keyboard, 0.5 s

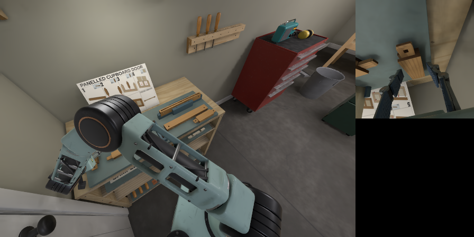R -467 652 262, -34 72 61, -87 1 -50, 67. Base. Camera 1525, 0 79 62, 100 0 0

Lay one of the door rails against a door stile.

> a1 f4 w3 x42
